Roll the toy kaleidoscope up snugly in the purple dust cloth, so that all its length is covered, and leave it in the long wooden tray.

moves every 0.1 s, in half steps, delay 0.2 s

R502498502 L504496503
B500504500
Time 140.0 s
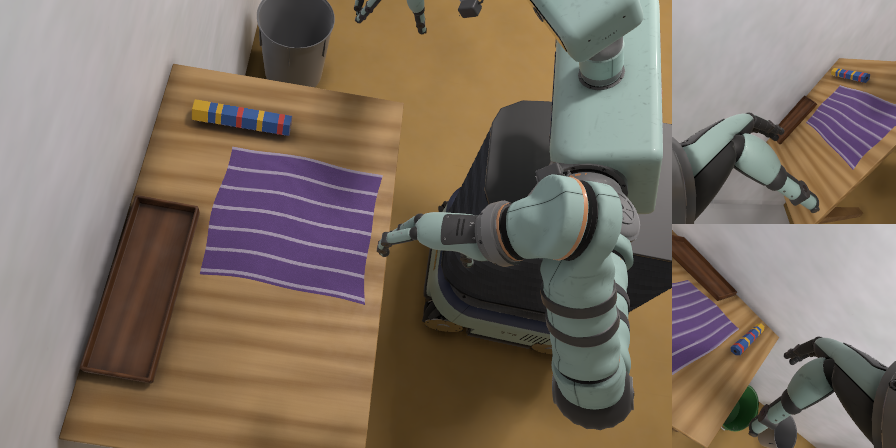C565 R538687421500600500402500518081t513490603i518589604m503590605e580657488 L543670319500600500598500482080t513510603i518411604m503410605e597684282

R504496501 B499513501
R503496496 B498526503
B498538504
B497548504
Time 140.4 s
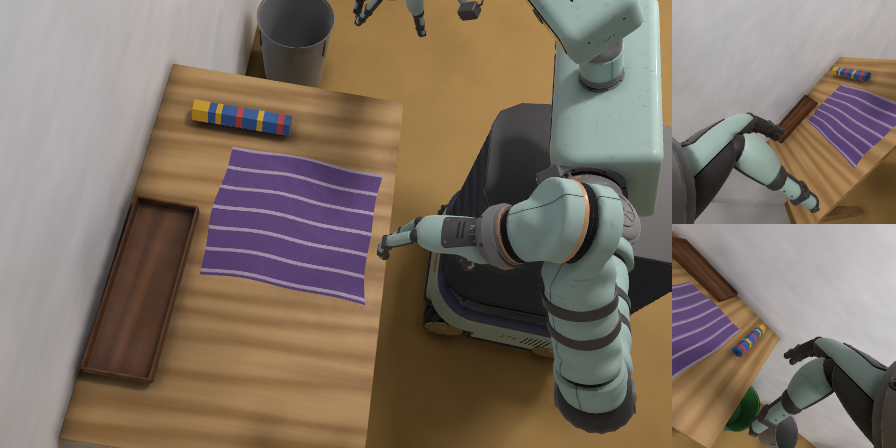C565 R537687418500600499402500518081t513490603i518589604m503590605e579657485 L543669316500600500598500482080t513510603i518411604m503410605e597684280

B496555505
L502496498 B496559506
B496561506
B496561506
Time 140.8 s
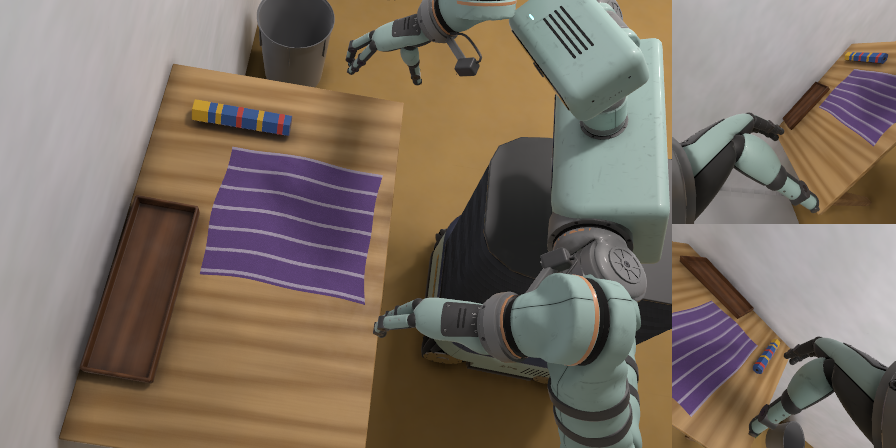C565 R534687393500600500401500517081t513490603i518589604m503590605e576657464 L541670291500600500599500483080t513510603i518411604m503410605e596684259

B496557506
B497549505
B497540504
B498529503
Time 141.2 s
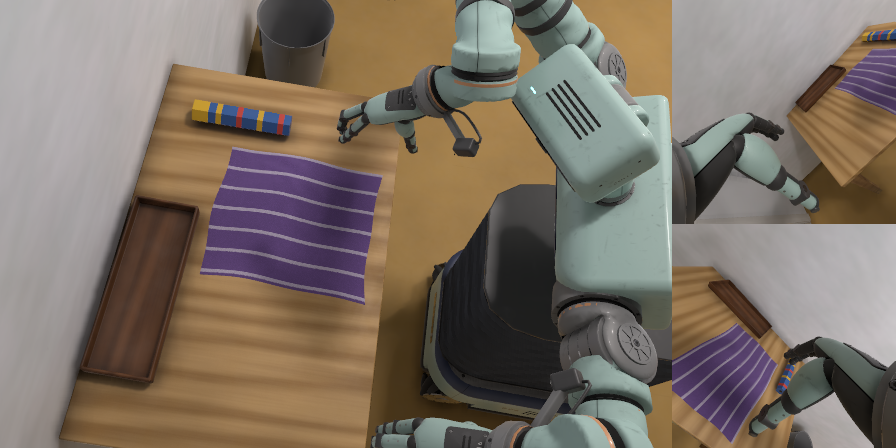C565 R531687364500600501401500515081t513490603i518589604m503590605e572657436 L540670262500600501599500485080t513510603i518411604m503410605e595684231

B499517501
hold
hold
hold
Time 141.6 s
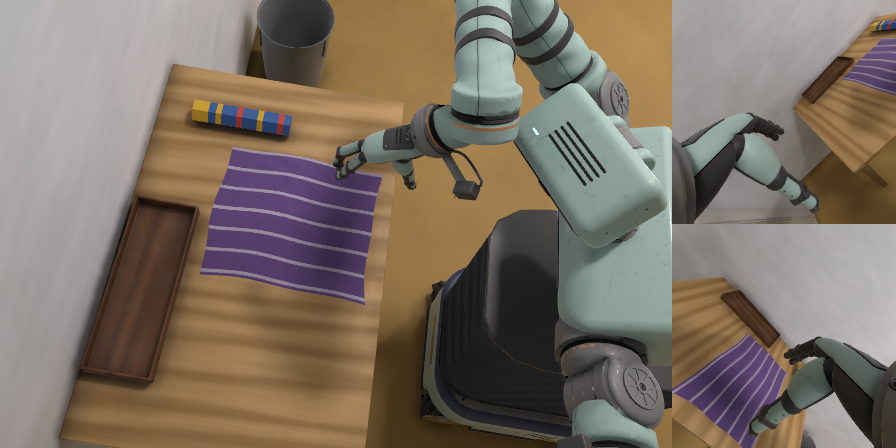C565 R530687352500600500401500514081t513490603i518589604m503590605e570657422 L540670251500600500599500486080t513510603i518411604m503410605e595684217

hold
hold
hold
hold
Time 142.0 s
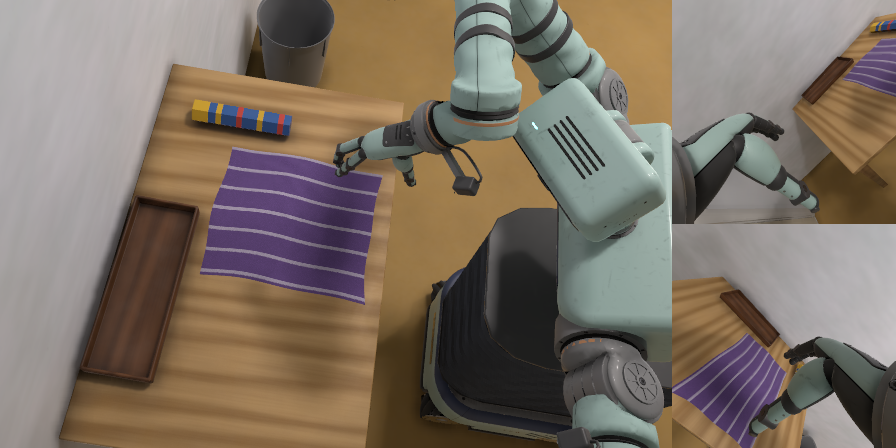C565 R530687353500600500401500514081t513490603i518589604m503590605e570657422 L540670251500600500599500486080t513510603i518411604m503410605e595684217

hold
hold
hold
L502500502
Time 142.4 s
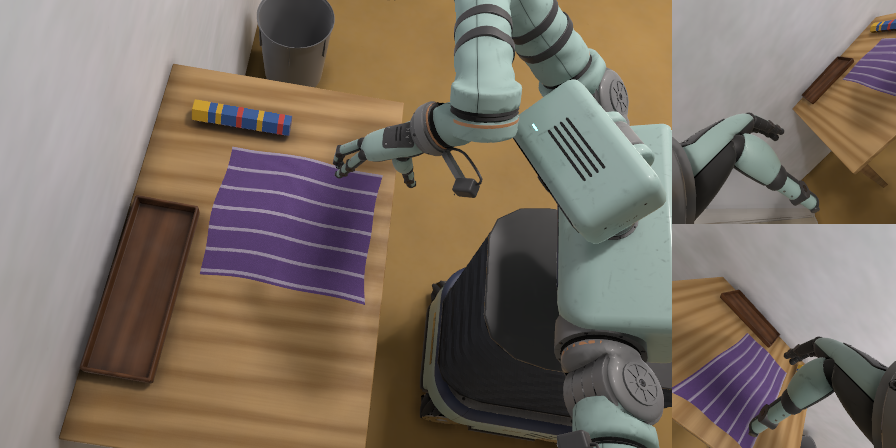C565 R530687353500600500401500514081t513490603i518589604m503590605e570657422 L540670251500600500599500486080t513510603i518411604m503410605e595684217

L499504506500498500500
L498506510
L498508510500498500500e492506501
L496510511e488510500
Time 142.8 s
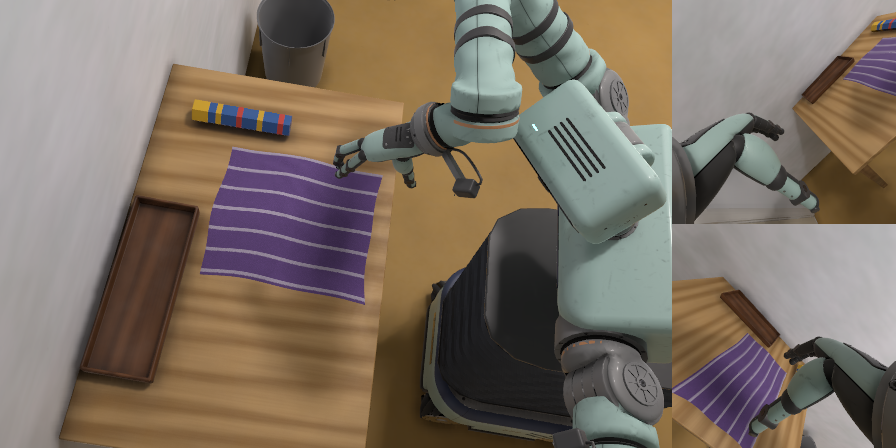C565 R530687353500600500401500514081t513490603i518589604m503590605e570657422 L539671252500600500599500487080t513510603i518411604m503410605e595684217

L493514515500498498500e490508500
L493516517500496498500e492506501
L492518519e492508499
L490522521500498500500e490508500
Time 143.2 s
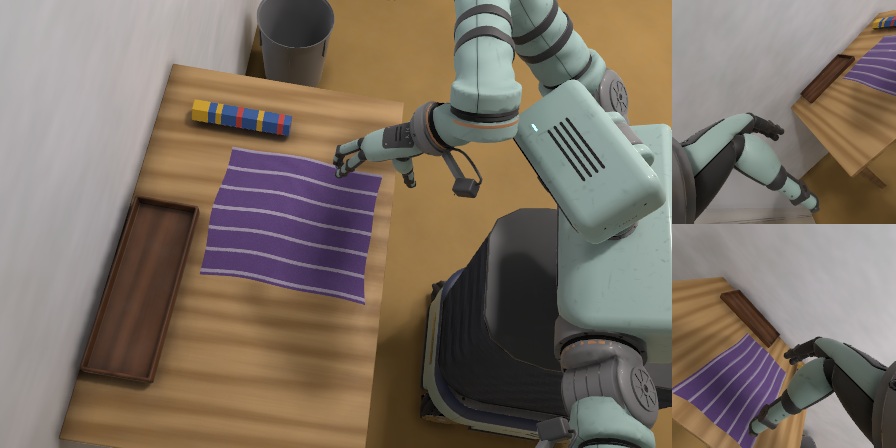C565 R530687353500600500401500514081t513490603i518589604m503590605e570657422 L538675254501600500599499488080t513510603i518411604m503410605e594686217

L490524523500496500500e490508500
L489526524e486510501
L487524528e486508501
L485526528500498500500e483506503
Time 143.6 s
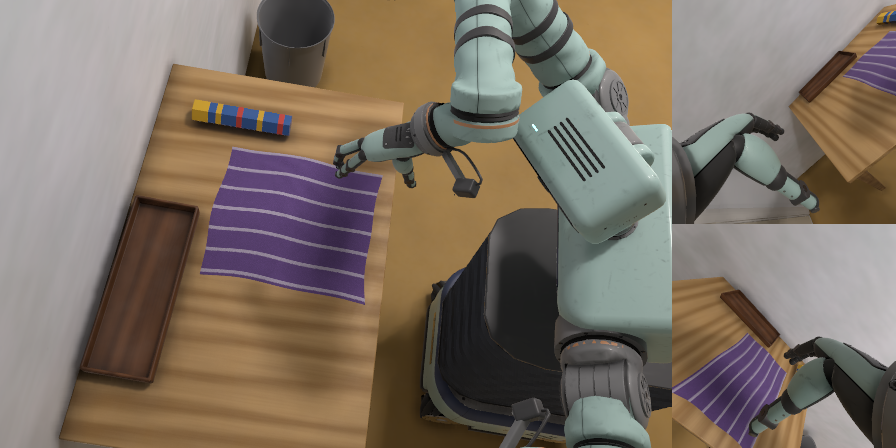C565 R530687353500600500401500514081t513490603i518589604m503590605e570657422 L535680258502600500600499491080t513510603i518411604m503410605e592688216

L486528530e483506503
L486528532e483506503
L486528532e483504503
L488526534e483502505
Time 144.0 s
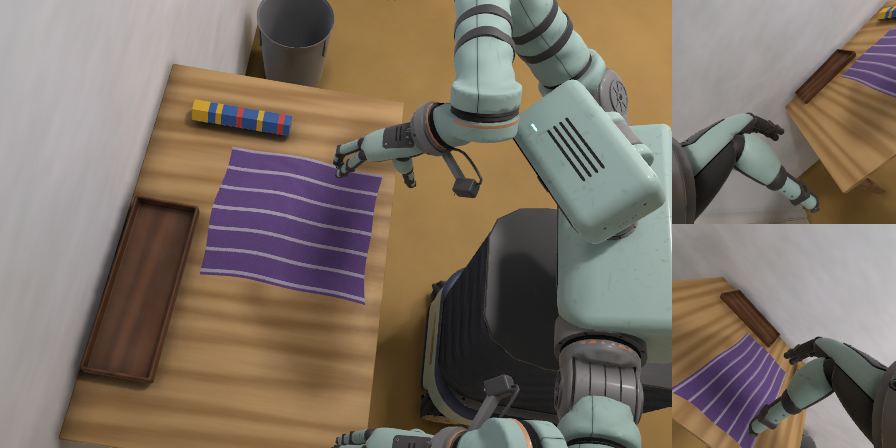C565 R530687353500600500401500514081t513490603i518589604m503590605e570657422 L531687265502600500600498492080t513510603i518411604m503410605e589689217

L490526535e483500505
L492526535e485498505
L494522533502502500500e485498505
L494522531e485500505
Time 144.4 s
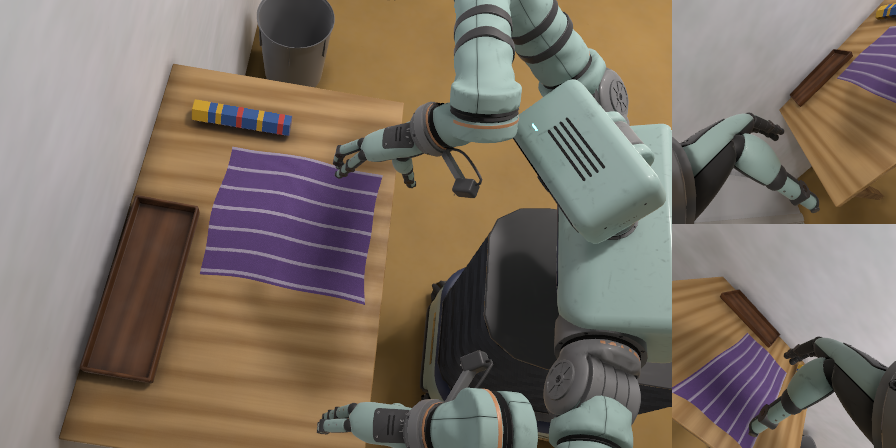C565 R530687353500600500401500514081t513490603i518589604m503590605e570657422 L527694272502600500600498492080t513510603i518411604m503410605e585690218

L496520532500502502500e485498505
L499520530500504502500e484498507
L499516528e487496506
L501516527500502502500e487496506
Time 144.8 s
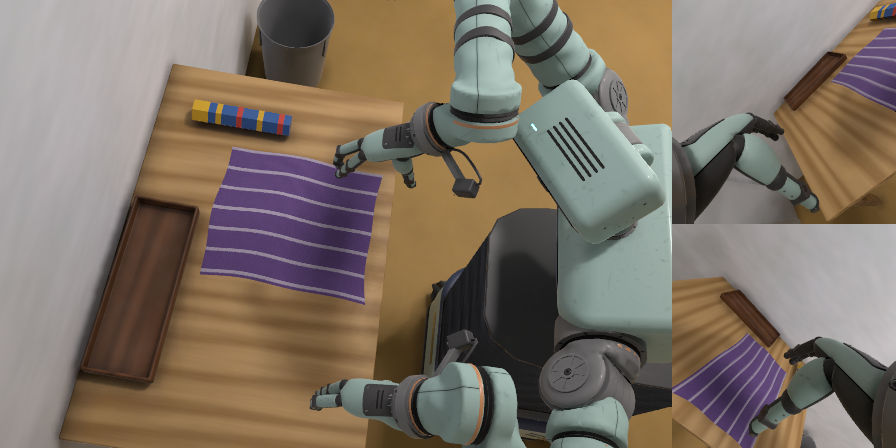C565 R530687353500600500401500514081t513490603i518589604m503590605e570657422 L526700280501600500600499490080t513510603i518411604m503410605e583688219

L504514525500504502500e489494506
L504512523e487498506
L504508521e487496506
L505508517500502500500e491496504
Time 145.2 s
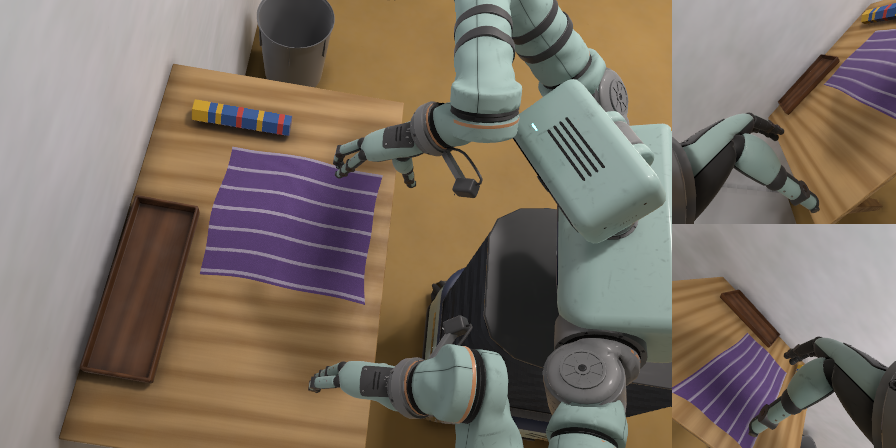C565 R530687353500600500401500514081t513490603i518589604m503590605e570657422 L525704285500600500599500488080t513510603i518411604m503410605e581687220

L505506515e493496503
L506504513500502502500
L504502509
L505502507500502500500
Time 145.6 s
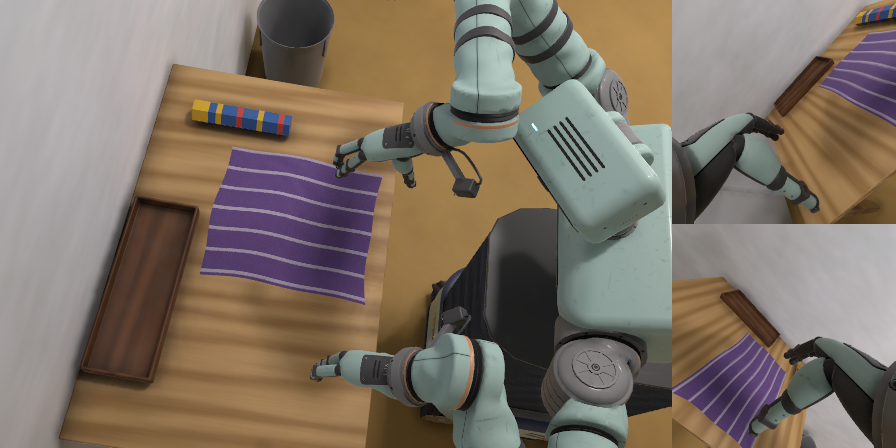C565 R530687353500600500401500514081t513490603i518589604m503590605e570657422 L526706289500600500599500487080t513510603i518411604m503410605e580685221

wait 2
L502496502
hold
R499500504500502500500t500504501i500497501m500496500 L501498504t500497501i500503501m500504500
R491508515500510502500t500509501i500491501m500491500 L501502508t500491501i500509501m500509500
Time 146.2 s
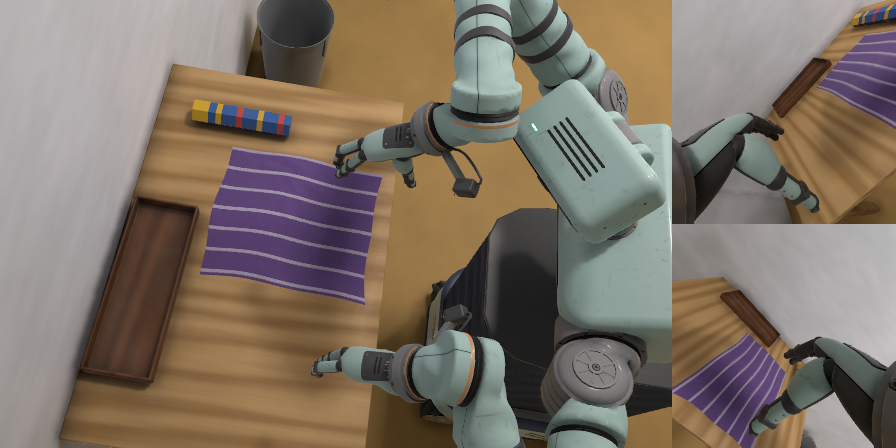C565 R530687353500600500401500514081t513490603i518589604m503590605e570657422 L526707290500600500599500486080t513510603i518411604m503410605e579685221

R480516529498520502500t500511501i500489501m500488500 L500506512t500488501i500511501m500512500
R465528544497532504500t500505500m500498500 L497510516t500488500i500512500m500512500e484500507
R455538555497540506500t500512501i500495501m500497500 L494514521t500489500i500511500m500512500e478502508
R450544560497544506500t500502500i500499500m500497500 L493518525t500489500i500511500m500512500
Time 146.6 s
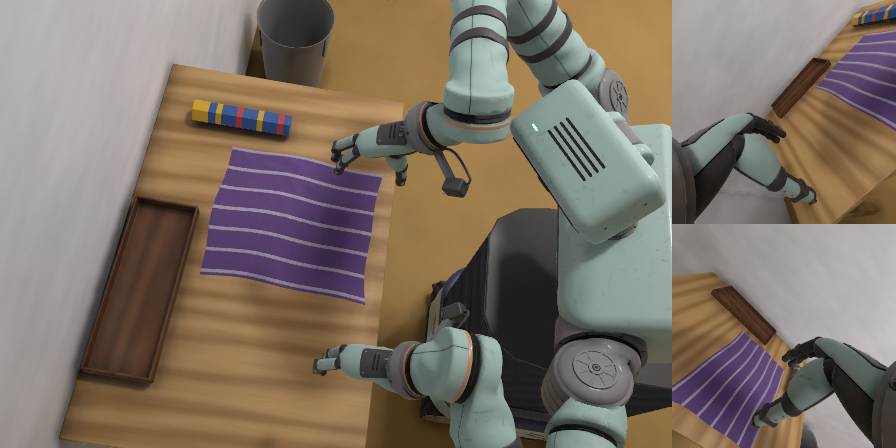C565 R528689356500600500402500522070t513498605i518580606m503581605e569658423 L526708291500600500599500486070t513502605i518420606m504419605e578686222

R448546564497548506500t500503500i500497500m500495500 L493522529t500487500i500511500m500512500
R447546566497550506500i500499499m500496500 L492526531502500500500t500498500i500500499m500501500
R447546566497548506500t500503500i500499500m500498500 L492526533t501488498i500506499m500503499
R448546564497548506500t501517499i500491500m500494500 L492526533t500499500i500504500m500504500
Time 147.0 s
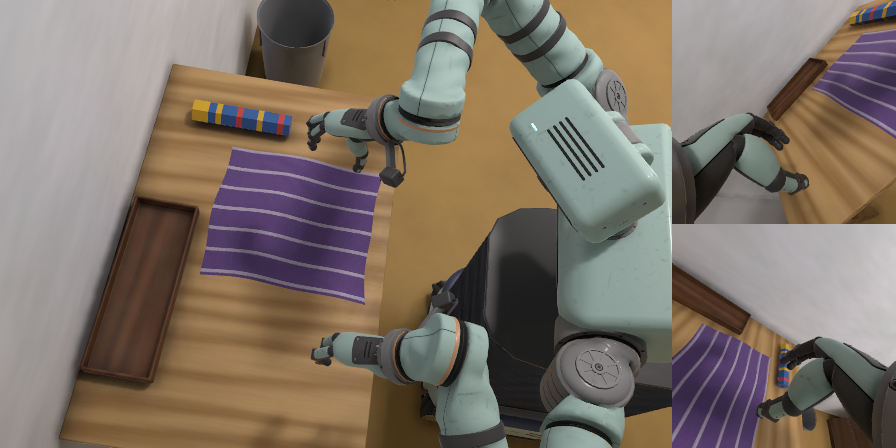C565 R516699368496600498415498553060t513504605i518576606m503577605e567662426 L524713296500600500599500486043t513489605i518433606m504433605e572687224

R448546564497548506500t500501500i500499500m500499500 L492528535t500497500m500505500
R448546564497548506500t500495500 L490528535t500498500m500501500
R446546563497548506500t499491500 L490526535t501483496i500510498m500504499
R446546563497548508500i500502500 L492524533t500499500i500501500m500501500
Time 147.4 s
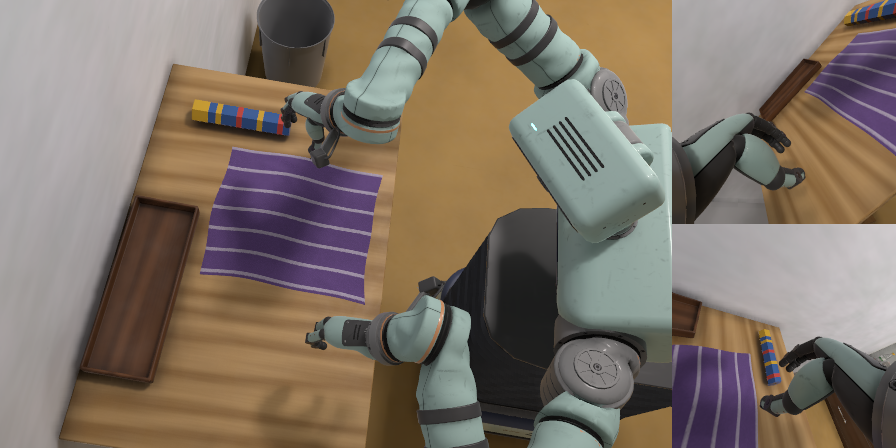C565 R505709381492600497437497578047t513512605i518571606m504573605e564668427 L522719302500600500599500486033t513483604i518438605m504437605e564689228

R448546564497548508500 L492526531
R448546564497548506500 L493522529
R450546562497546506500e470540464 L494518523
R453540554499542506500e473540456 L496514520
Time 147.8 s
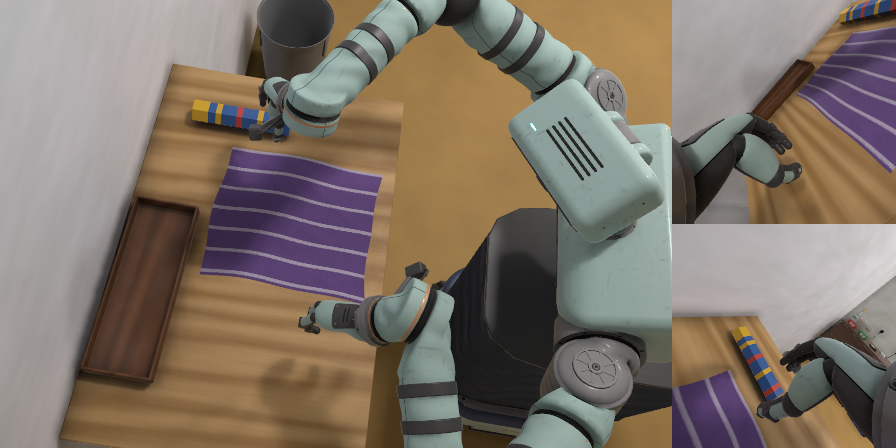C565 R491721397487599499475498597057t513504605i518574606m503575605e559675425 L519727310500600500599500486025t513478604i518441605m504439605e556693234

R461530544499534506500e474540455 L497510516
R476520530499524504500e480538464 L498506512
R487510518499514504500 L501504508
hold
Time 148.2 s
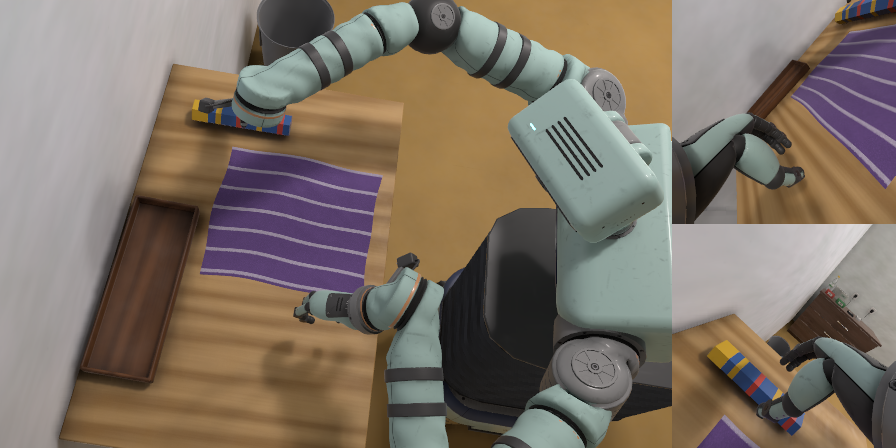C565 R480731409484599502507500600058t513504605i518574606m503575605e553683417 L517731315500600500599500486029t513482604i518440605m504439605e552695237

hold
R504496501500500500500
R504498501
hold
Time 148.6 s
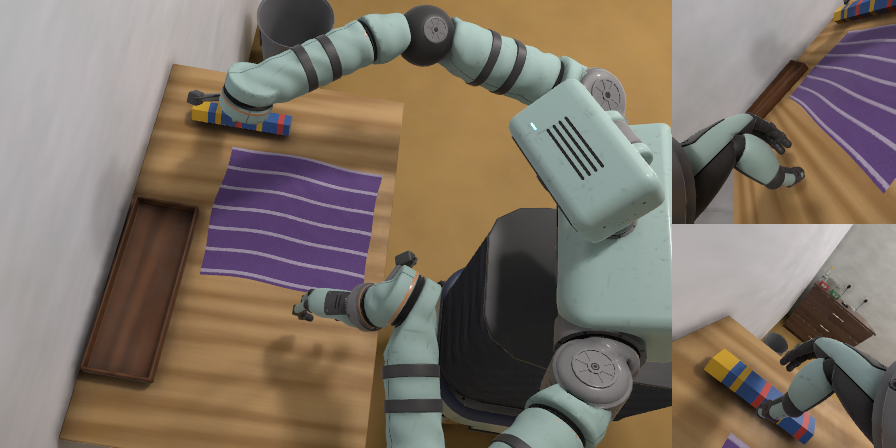C565 R478732411483598502514500599058t513504605i518574606m503575605e552686415 L517732316500600501599500486029t513482604i518440605m504439605e551696238

hold
hold
R506494501 L504494503
R508494501 L504492503
hold
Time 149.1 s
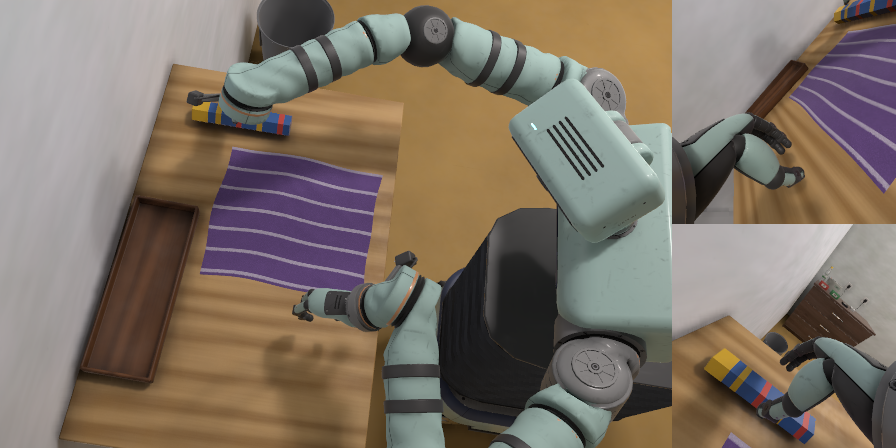C565 R478733411483598502514500599058t513504605i518574606m503575605e552686415 L517732316500600501599500486029t513482604i518440605m504439605e551696238

R504496501
hold
hold
R504514503
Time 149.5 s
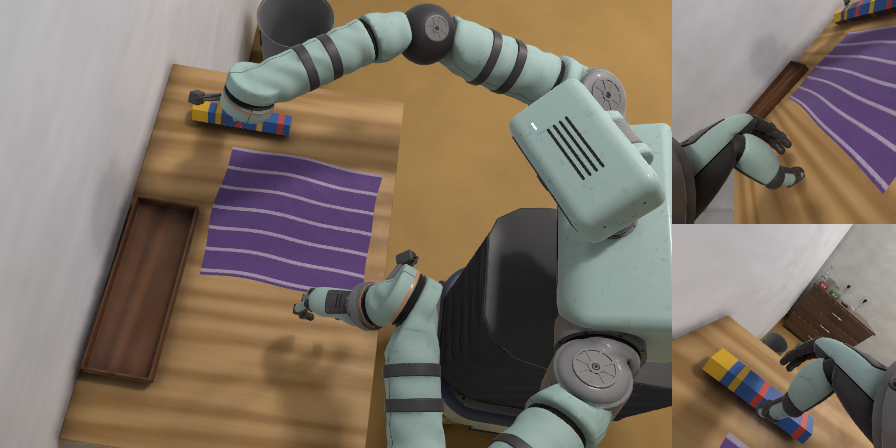C565 R478732411483598502514500599058t513504605i518574606m503575605e552685415 L517731316500600501599500486029t513482604i518440605m504439605e551696238

R504532503
R502544502500498500500
R502546500
R504540501
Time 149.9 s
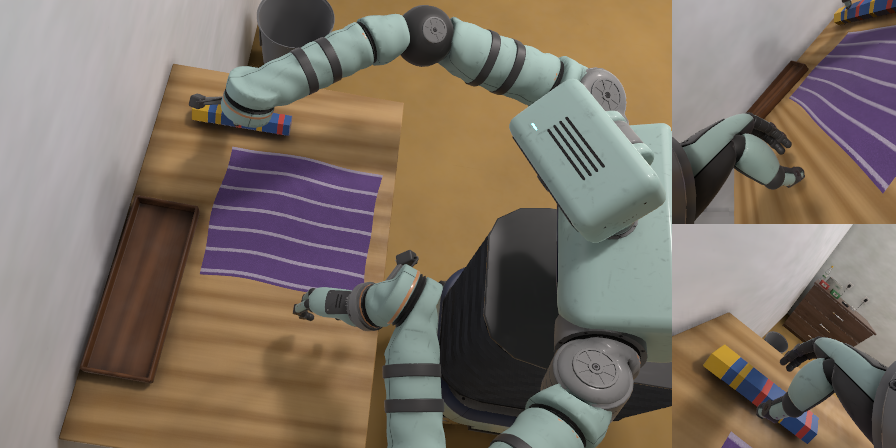C565 R478736411483598502514500599058t513504605i518574606m503575605e552687416 L517731316500600501599500486029t513482604i518440605m504439605e551696238

R504530501 L504496501
R504514501
hold
hold
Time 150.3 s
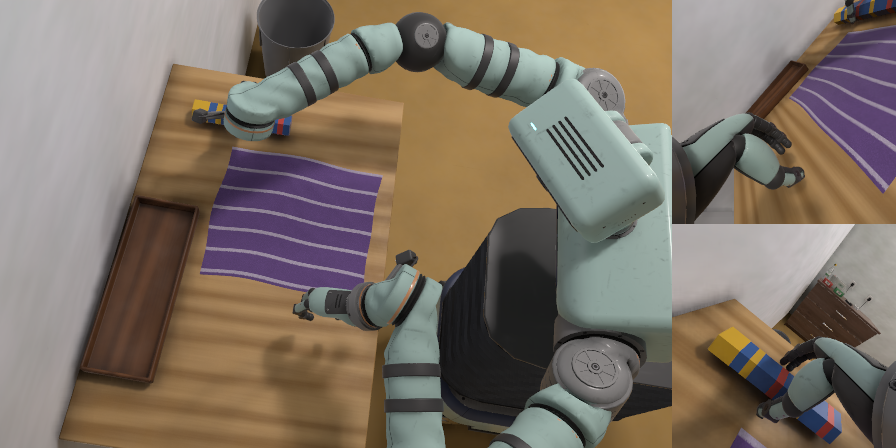C565 R478745411483599502513500599058t513504605i518574606m503575605e551692417 L517731316500600501599500486029t513482604i518440605m504439605e551696238

Rt500501500i500499500m500497500
R504496503t500507500i500493500m500492500
R504494503t500510500i500489500m500488500
Rt500510500i500490500m500488500
R504494501t500510500i500488500m500488500
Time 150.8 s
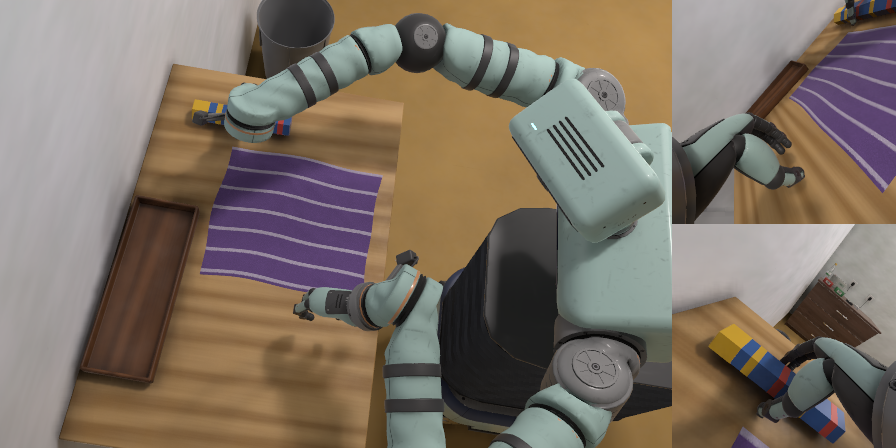C565 R478746411483598502513500599054t513506605i518572606m504572605e551693417 L517731316500600501599500486029t513482604i518440605m504439605e551696238

Rt500500499i500499500m500499500
R504494501t500503499i500498499
R504490501t501509499i500497499m500500499
R504472499t501511499i500494499m500497499
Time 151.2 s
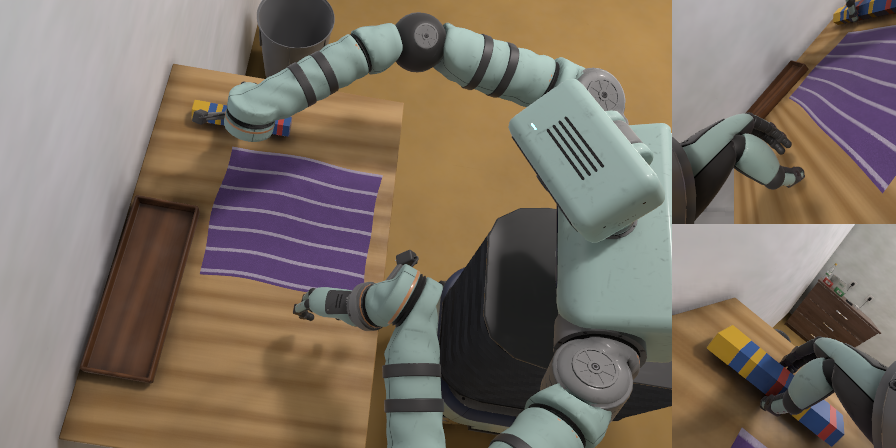C565 R478745411483599502513500599037t513512605i518563606m503561606e551692417 L517731316500600501599500486029t513482604i518440605m504439605e551696238

R505456495
R511458484t501511498i500491498m500494498
R517468473500494500500
R515480474500476500500
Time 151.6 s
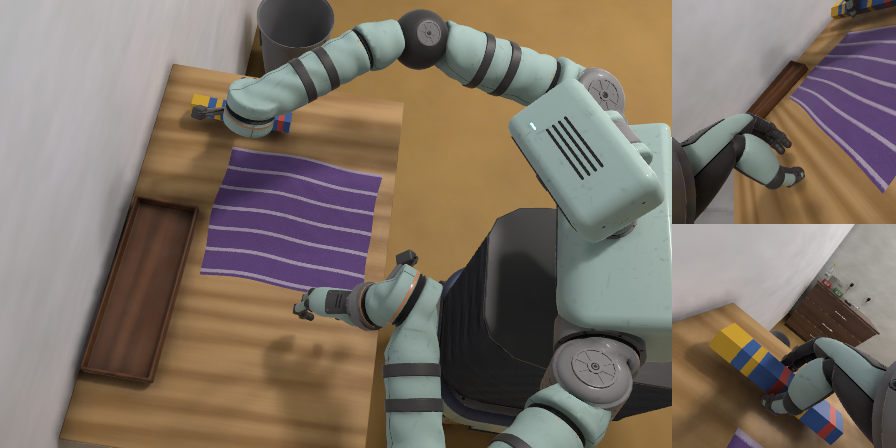C565 R478740411483598502513500599037t513514605i518563605m503563606e551689416 L517731316500600501599500486029t513482604i518440605m504439605e551696238

R514490478500458500500m500495499
R518496469500452500500
R525498454498450500500
R528496446498448500500e509502530
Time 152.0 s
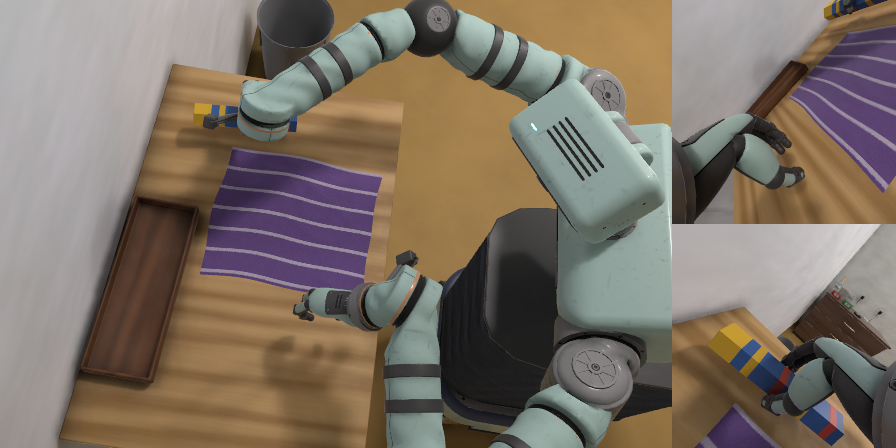C565 R481736405483598500495500600035t513513604i518562605m503561605e554685421 L517731316500600501599500486029t513482604i518440605m504439605e551696238

R529496444500446500500e507508528
R527498442500446500500
R527498444498446500500
R527496444498446500500
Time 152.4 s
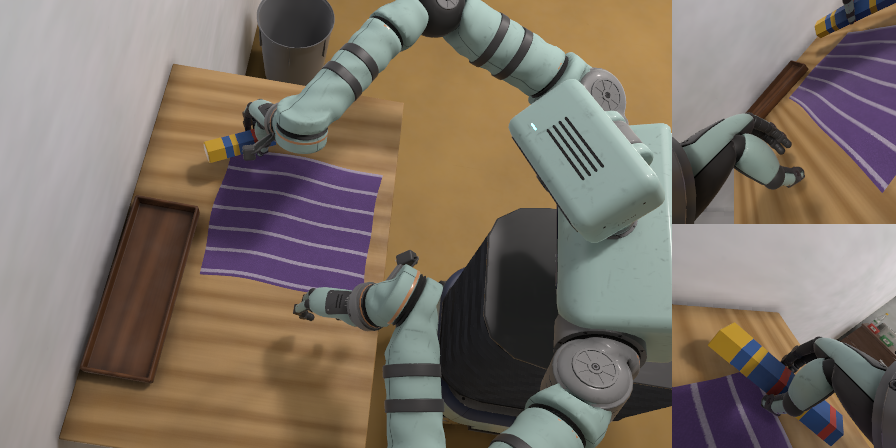C565 R485736395484598494461499592035t513513604i518562605m503561605e556683428 L517731316500600501599500486029t513482604i518440605m504439605e551696238

R527496444498448500500
R529498442498448500500
R527498442500446500500
R527496444500446500500
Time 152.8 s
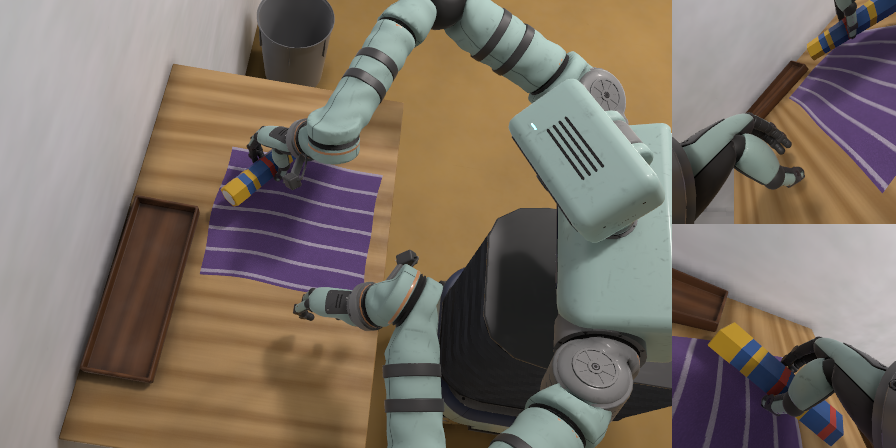C565 R491737382487598488427499568035t513513604i518562605m503561605e558684432 L517731316500600501599500486029t513482604i518440605m504439605e551696238

R526496446498448498500
R520498457498458498500
R514498468498470500500
R509496483498484500500
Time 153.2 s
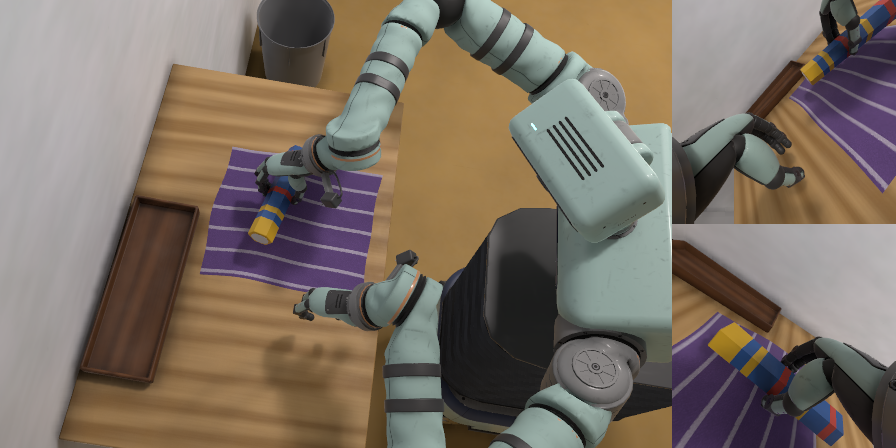C565 R498737367495599484404500529035t513513604i518562605m503561605e558686434 L517731316500600501599500486029t513482604i518440605m504439605e551696238

R505496497500494500500
hold
hold
hold
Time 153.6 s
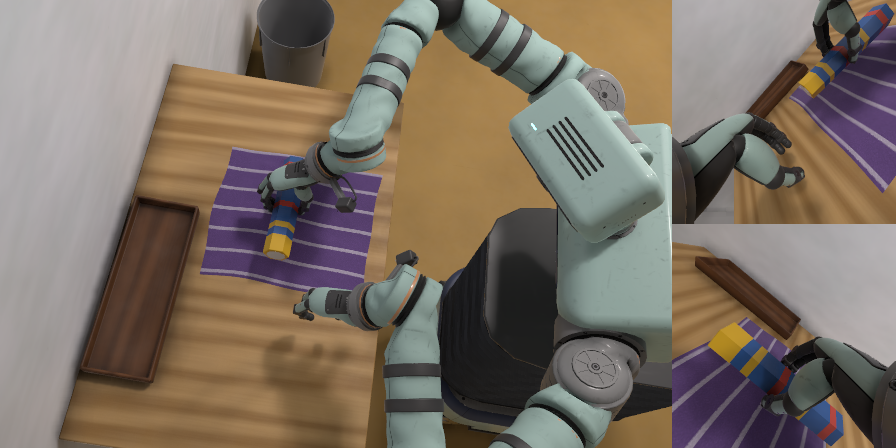C565 R500737363497598483401500514035t513513604i518562605m503561605e558687434 L517731316500600501599500486029t513482604i518440605m504439605e551696238

hold
R500498500
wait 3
R502510502500498500500
R500526502500496500500
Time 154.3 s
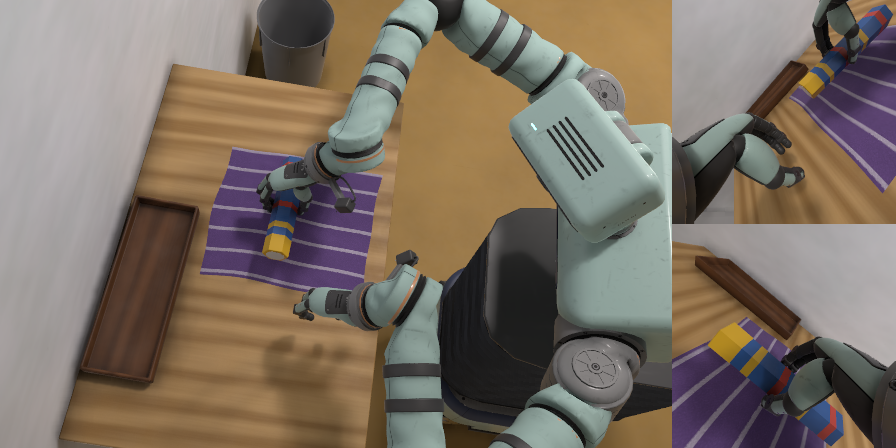C565 R499737363498598483401500514035t513513604i518562605m503561605e558687434 L517731316500600501599500486029t513482604i518440605m504439605e551696238

R500528500
R502524500500498500500
R502520500
R502516500t500512499i499493499
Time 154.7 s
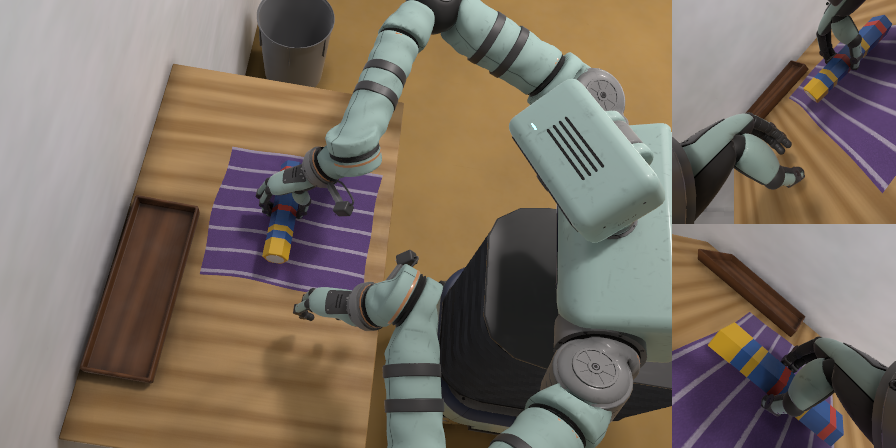C565 R499741363498599483401500513035t513513604i518562605m503561605e557690434 L517731316500600501599500486029t513482604i518440605m504439605e551696238

R502508500
hold
hold
R502500502t500509499i500495499m500497499 L503498505
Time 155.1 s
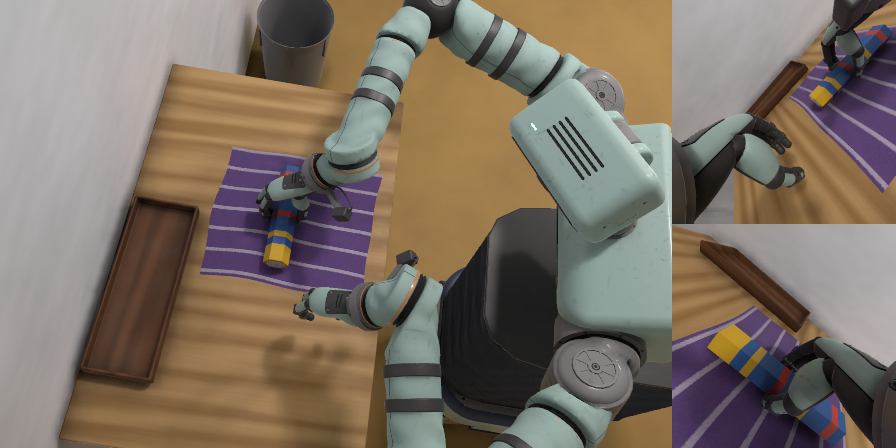C565 R499746362498599483401500512035t513513604i518562605m503561605e557692434 L517731316500600501599500486029t513482604i518440605m504439605e551696238

Rt500503500i500498500m500499500 L507500507
Rt500497500i500503500m500502500 L510502510
R504494501t500493501i500505501m500504501 L512504512
R504492501t500494500i500505500m500504500 L512504514
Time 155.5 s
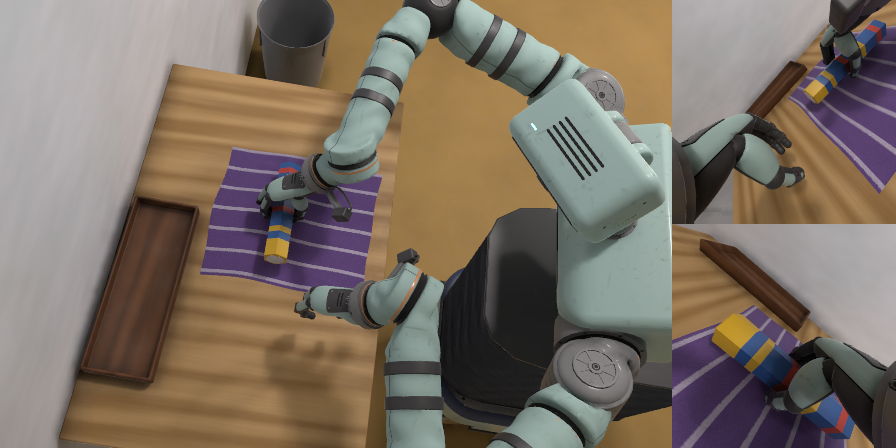C565 R499747363498599483401500512028t513518604i517559605m503559605e557692434 L518732317500600501599500486029t513482604i518440605m504439605e550696239

R502492500t500495500i500503500m500504500 L513504517
Rt500493500i500506500m500507500 L515506519
R502492500t500493500i500508500m500509500 L516508521
R502472500t500496500 L518510524
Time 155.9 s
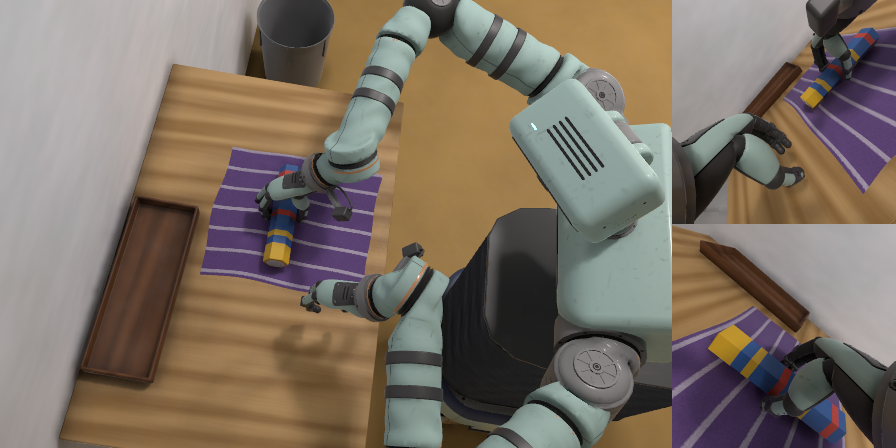C565 R499746363498599483401500512040t512511605i518565605m503564605e557692434 L520733320500600501599500486029t513482604i518440605m504439605e548696241

R506454503i500504500 L518508524
R521448510504500501500m500502500 L520508524
R539454517513502498500 L518508522
R562474530519504497500 L516508521
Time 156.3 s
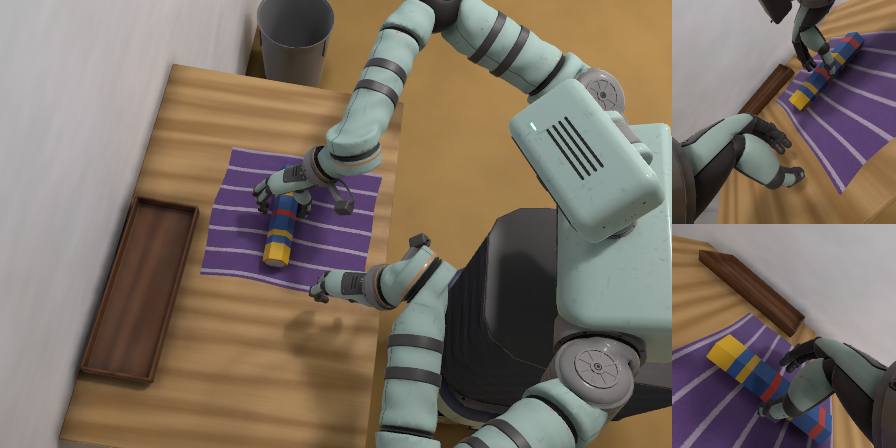C565 R500739363498599483401500512054t512506605i518572605m503572605e557689434 L523736325500600500599500486029t513482604i518440605m504439605e545696246

R580496541523504496500 L515508519
R589508547517502497500 L513506517
R591514549509500498500 L514504515498500500500
R587516548504500499500 L512502512
